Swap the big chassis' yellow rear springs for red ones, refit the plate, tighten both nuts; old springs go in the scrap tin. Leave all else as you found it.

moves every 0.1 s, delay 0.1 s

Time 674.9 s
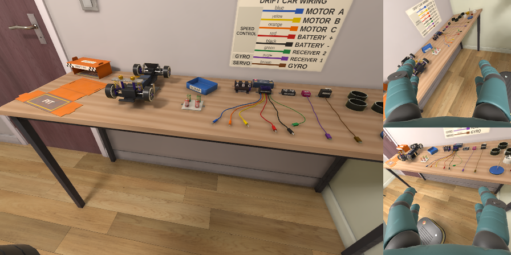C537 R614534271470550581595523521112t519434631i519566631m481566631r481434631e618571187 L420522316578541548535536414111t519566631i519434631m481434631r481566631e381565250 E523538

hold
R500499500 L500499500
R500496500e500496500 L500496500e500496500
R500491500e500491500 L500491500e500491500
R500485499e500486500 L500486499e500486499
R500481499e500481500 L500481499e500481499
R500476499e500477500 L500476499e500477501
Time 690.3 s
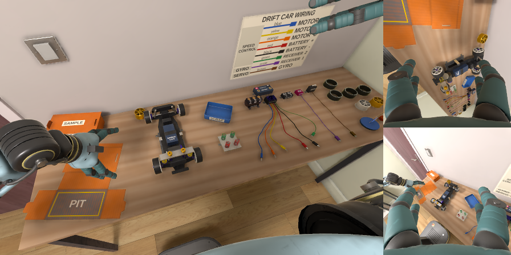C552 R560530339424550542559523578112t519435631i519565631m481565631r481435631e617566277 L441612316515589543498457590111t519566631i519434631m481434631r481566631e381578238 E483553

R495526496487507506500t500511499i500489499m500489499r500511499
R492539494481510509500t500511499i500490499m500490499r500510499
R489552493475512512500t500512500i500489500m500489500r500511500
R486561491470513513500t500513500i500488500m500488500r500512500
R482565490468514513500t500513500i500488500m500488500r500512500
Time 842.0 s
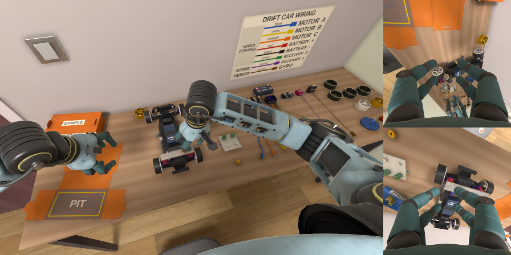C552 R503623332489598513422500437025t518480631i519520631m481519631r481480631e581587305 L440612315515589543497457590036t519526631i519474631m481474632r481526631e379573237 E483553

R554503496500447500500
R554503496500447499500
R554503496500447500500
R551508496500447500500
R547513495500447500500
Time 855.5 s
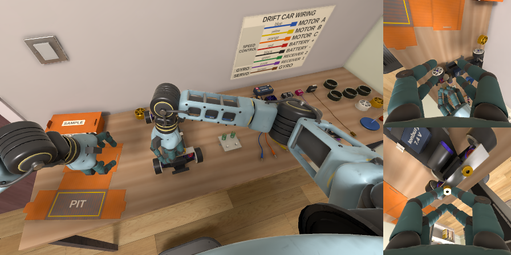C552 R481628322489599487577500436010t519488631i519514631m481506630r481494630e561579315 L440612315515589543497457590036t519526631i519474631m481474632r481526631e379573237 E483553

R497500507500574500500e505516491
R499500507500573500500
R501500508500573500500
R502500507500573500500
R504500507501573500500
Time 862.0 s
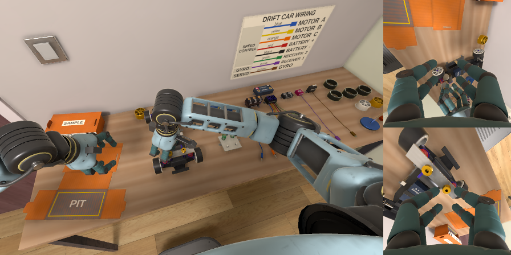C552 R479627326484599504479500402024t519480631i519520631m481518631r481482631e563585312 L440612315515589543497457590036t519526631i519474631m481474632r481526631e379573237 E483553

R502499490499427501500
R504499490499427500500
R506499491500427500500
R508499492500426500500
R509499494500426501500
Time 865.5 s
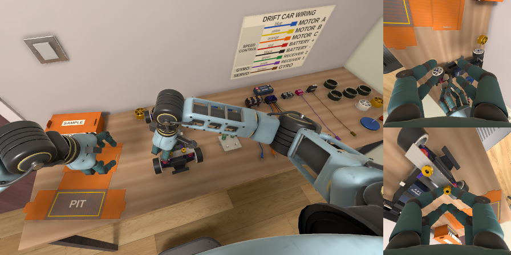C552 R480628328485598508449499414011t519487631i519514631m481506631r481495631e563586311 L440611315515589543497457590036t519526631i519474631m481474632r481526631e379573237 E483553

R506499504500557500500
R506499502500545500500
Rt500504499i500494498m500493497r500507497
R501499499500503499500t500501500i500501500m500499500r500499500
R498498497500479500500t500498500i500502500m500502500r500498500
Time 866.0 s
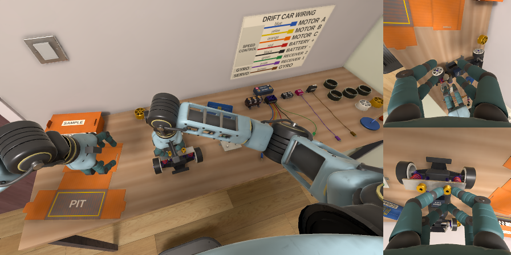C552 R482628330494598516406500465012t518487631i519514631m481506631r481494631e559591308 L440611315515589543497457590036t519526631i519474631m481474632r481526631e379573237 E483553

R496497496500459500500t500496500i500504500m500504500r500496500
R495497494500445500500t500493500i500507500m500512500r500488500
R495497493500435500500t500493500i500504500
R496498491500430500500t500498500i500501500
R498499490500427500500t500501500m500504500
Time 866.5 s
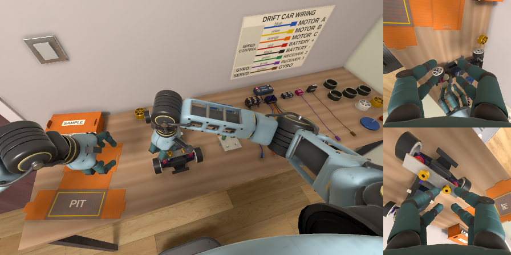C552 R480627328485599509449500414025t518479631i519520631m481517631r481483632e562587311 L440611315515589543497457590036t519526631i519474631m481474632r481526631e379573237 E483553

R501499489500427500500
R502499489500427501500
R504499490499427501500
R506499492500426500500
R508499493500426500500
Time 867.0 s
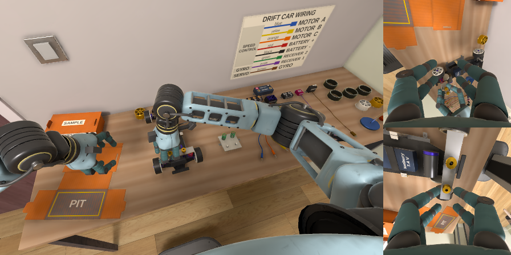C552 R480627323486599490560500420023t518480631i519519631m481519631r481481631e563580315 L440611315515589543497457590036t519526631i519474631m481474632r481526631e379573237 E483553

R509499494500426500500
R510499496500427500500
R510500497500426500500
R511500500500426500500t500505500i500495500m500495500r500506500
R510501502500426500500
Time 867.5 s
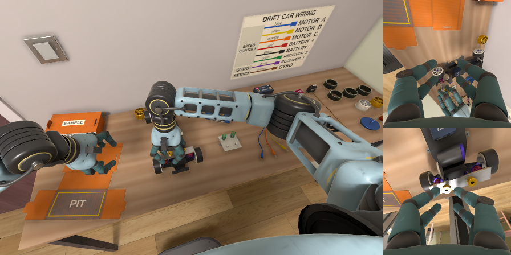C552 R484627321501599483600500506022t518481631i519519631m481519631r481481631e559575317 L440611315515589543497457590036t519526631i519474631m481474632r481526631e379573237 E483553

R509501503500431500500t500505500i500495500m500495500r500506500
R508502504500439500500t500505500i500495500m500495500r500506500e492494502
R506501504499455500500t500503500i500500501m500495500r500506500
R503501502499474500500t500500499i500501500m500495500r500506500
R502501501500489500500t500499500m500495500r500506500
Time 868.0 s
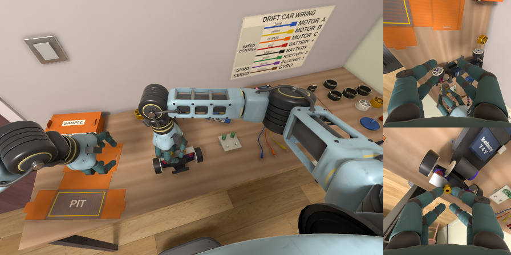C552 R487628323514598490556500583014t519486631i519516632m481511631r481491632e555571319 L440612315515589543497457590036t519526631i519474631m481474632r481526631e379573237 E483553

Rm500495500
Ri500498499r500502499
Rt500504499i500493498m500495498r500506497
R501499499t500508497i500488496m500491495r500511494
Rt500509496i500486494m500488493r500514493
R502499499
Rt500509497i500486495m500488494
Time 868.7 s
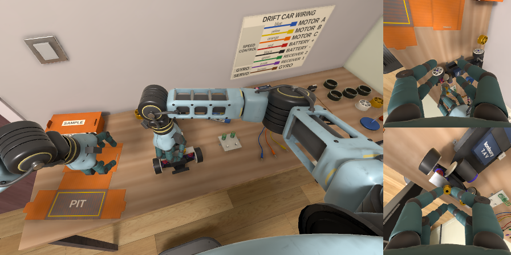C552 R487628323515598491554500584011t519487631i519514631m481507631r481495631e555571319 L440612315515589543497457590036t519526631i519474631m481474632r481526631e379573237 E483553

R502498499
hold
hold
hold
R500500497500516500500
R498500496500534500500
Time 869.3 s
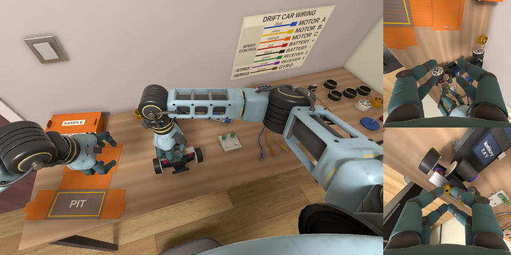C552 R487628323515598491554500584011t519487631i519514631m481507630r481495631e556571319 L440612315515589543497457590036t519526631i519474631m481474632r481526631e380573237 E483553

R496500494500553500500
R494500494500564500500
R492500496500570500500
R492500497500573500500
R492499499500573500500
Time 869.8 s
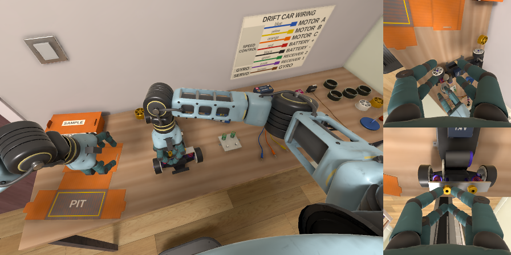C552 R484628321503598483598500518011t519487631i519513631m481507630r481495631e558575317 L440612315515589543497457590036t519526631i519474631m481474632r481526631e379573237 E483553

R492499501500573500500
R493499504500574500500
R494499505500574500500
R495500506500574500500e507515492
R497500508500573500500
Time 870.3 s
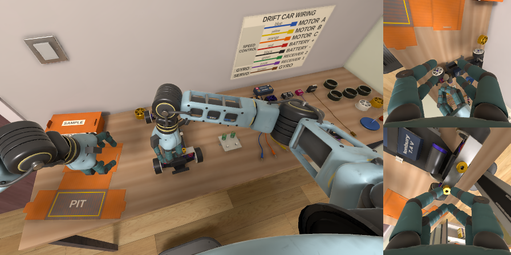C552 R480628323486598489562500421011t518486631i519513631m481507630r481495631e563579315 L440612315515589543497457590036t519526631i519474631m481474632r481526631e379573237 E483553

R499499508500573500500
R501499509500574500500
R503499508501574500500
R505499508501573500500
R506499506500569500500
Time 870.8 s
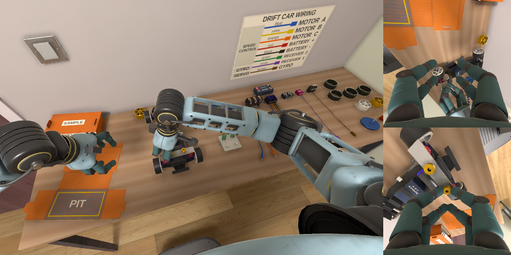C552 R480628327485598509450500413011t518487631i519513631m481507630r481495631e563586311 L440611315515589543497457590036t519526631i519474631m481474632r481526631e379573237 E483553

R507500505500563500500
R507499503500551500500
R505499501500536500500t500507498i500489496m500491496r500510496
R503499500500513500500t500502499i500496499m500497499r500503499
R500499498500492500500t500499500i500501500m500501500r500499500
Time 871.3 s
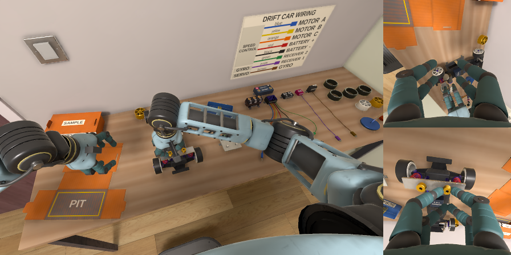C552 R482628329493598516407500464011t518487631i519514631m481507631r481495631e560590309 L440611315515589543497457590036t519526631i519474631m481474632r481526631e379573237 E483553

R497498496500469500500t500497500i500503500m500503500r500497500
R496497495500452500500t500495500i500505500m500505500r500495500
R496497494500439500500t500492500i500507500m500510500r500488500
R496498492500432500500t500496499i500503499m500509500r500489500
R497498491500428500500t500500499r500491500
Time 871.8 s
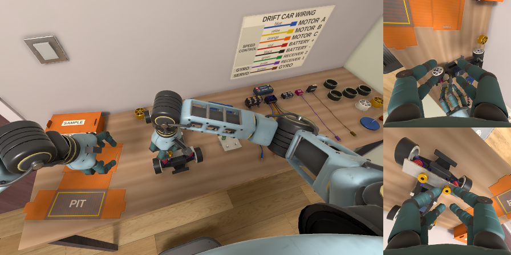C552 R480627328486599510440500420024t518479632i519520632m481514631r481487631e562587311 L440611315515589543497457590036t519526631i519474631m481474632r481526631e379573237 E483553

R499499490500427500500t500502500
R501499490500427501500m500502500r500498500
R503499490500427501500
R505499490500427501500
R507499491500426500500
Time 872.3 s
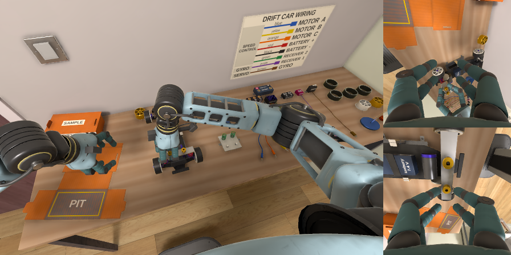C552 R480627323484598493542500409023t518481631i519519631m481519631r481481631e564581314 L440611315515589543497457590036t519526631i519474631m481474632r481526631e379573237 E483553

R508499493500426500500
R509499495500426500500
R510500497500427500500
R511499499500427500500t500506500i500496500m500495500r500505500
R511500501500427500500
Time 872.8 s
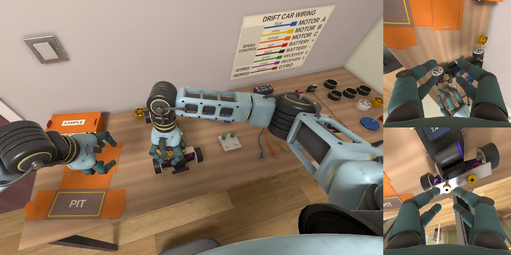C552 R483627321499599483600500495022t518481631i519519631m481520631r481481631e560576317 L440611315515589543497457590036t519526631i519474631m481474632r481526631e379573237 E483553

R510501502500428500500t500506500i500496500r500505500
R508502504500434500500t500506500i500496500m500495500r500505500
R507502504500445500500t500500499i500496500m500495500r500505500
R505501503500464500500t500499499i500501500m500495500r500505500
Rm500495500r500505500
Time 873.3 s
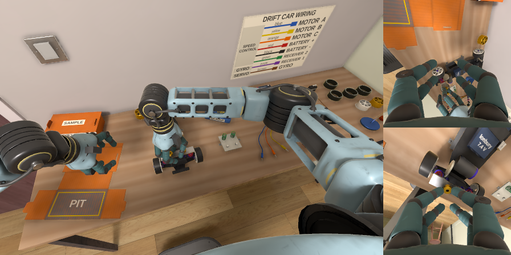C552 R487627323514599490561500579013t518486631i519515631m481512631r481489631e556571319 L440611315515589543497457590036t519526631i519474631m481474632r481526631e380573237 E483553

Rm500495500r500505500
Rm500495500r500505500
Ri500499500m500499500r500501500
R501500499500503500500t500504499i500494498m500495497r500505497
R500501498500516500500t500507497i500489496m500490495r500510494e501508497
R498501496500533500500i500489496m500490495r500511494
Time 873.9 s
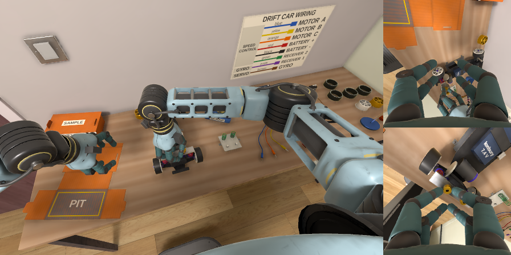C552 R487627323514599491555500583013t519486631i519515631m481507631r481494631e556571319 L440611315515589543497457590036t519526631i519474631m481474632r481526631e379573237 E483553

R496501495500551500500
R494501495500563500500t500507498i500489496m500489495r500511495
R493501496500570500500i500488496
R492500497500573500500m500489494r500512494
R492500500500573500500
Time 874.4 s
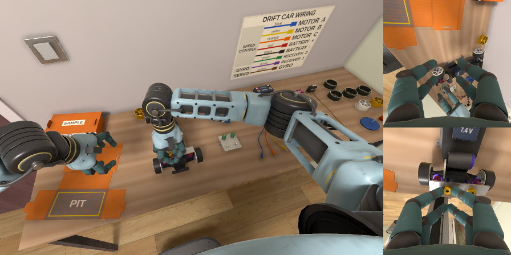C552 R485628321505599484596500528011t518487630i519514630m481506630r481495630e558575317 L440612315515589543497457590036t519526631i519474631m481474632r481526631e379573237 E483553

R492500501500573500500t500508497i500489496
R492500503500573500500
R493500505500574500500
R495501507500574500500
R497500508500574501500
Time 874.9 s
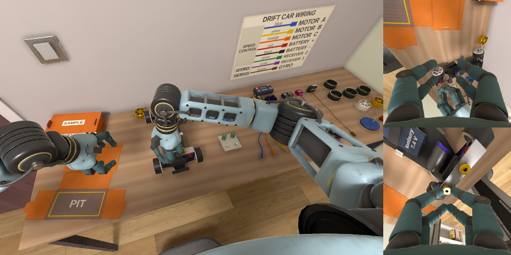C552 R480628322488599488570500429011t518487631i519513630m481506630r481495630e562580315 L440612315515589543497457590036t519526631i519474631m481474632r481526631e379573237 E483553

R499500508500573500500
R501500509500573500500
R503500508500573500500e496516491
R505500508500573500500
R506500506500570500500
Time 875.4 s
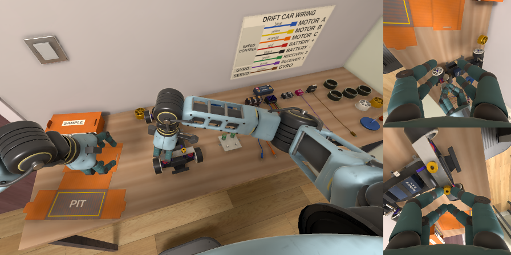C552 R479628327484599505470500405011t518487630i519513630m481506630r481495630e563585312 L440612315515589543497457590036t519526631i519474631m481474632r481526631e379573237 E483553

R507500505501564500500
R506500503501551500500
R505500501501536500500t501506498i500492497m500492496r500509496
R503500500500514500500t500502499i500497499m500497499r500503499
R500499498500493500500t500499500i500501500m500501500r500499500
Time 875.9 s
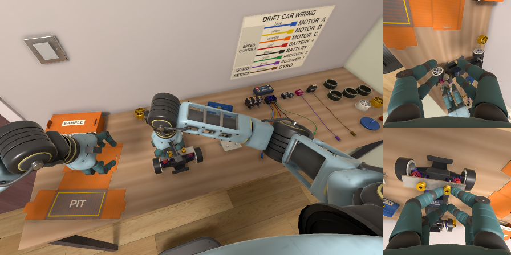C552 R482628329493598516408500461011t518487630i519514630m481506630r481495630e559590309 L440611315515589543497457590036t519526631i519474631m481474632r481526631e379573237 E483553

R498499497500472500500t500497500i500503500m500503500r500497500
R496498496500458500500t500495500i500505500m500505500r500495500
R496497495500447500500t500493500i500507500m500510500r500489500
R496497493500440500500t500496500i500503500r500489500
R497498492500437500500t500499500m500507500
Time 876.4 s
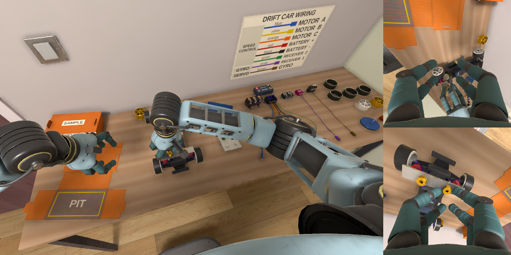C552 R480627328488599512428500430022t518481631i519519631m481512630r481489631e561588310 L440611315515589543497457590036t519526631i519474631m481474632r481526631e379573237 E483553

R498499491500436500500
R500499491500436501500m500502500
R501500491499435501500t500504501i500496501m500497501r500504501
R503500491499435500500r500504501
R505501492500437500500t500504500i500495500r500504500
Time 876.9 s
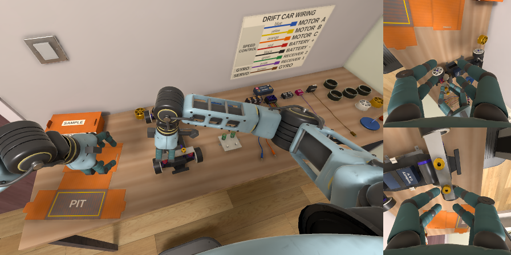C552 R479627325483599498514500401022t518481631i519519631m481518631r481482631e564582313 L440611315515589543497457590036t519526631i519474631m481474632r481526631e379573237 E483553

R505502493500443500500t500506500i500494500m500495500r500505500
R505502494500452501500t500506500i500494500m500495500r500506500
R504501496500468500500t501500500i500499500m500495500
Rm500495500r500505500
R502500498500495500500m500495500r500505500
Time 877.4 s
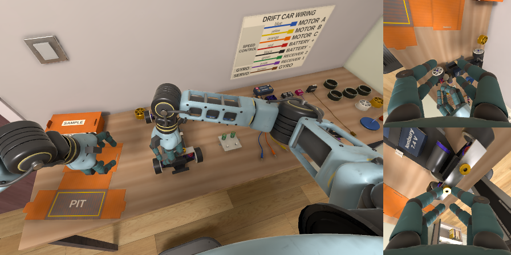C552 R481628322490598486580500440013t518486632i519514632m481512631r481489631e562579315 L440611315515589543497457590036t519526631i519474631m481474632r481526631e379573237 E483553

Rm500495500r500505500
R501500499t499502499i500496499m500498499r500502499
R500500499500502500500t499506498i500491497m500494497r500506497
R499501500500514500500t500510497i500486495m500489494r500511494
R497501502500529500500t500511496i500484493m500486493r500514493
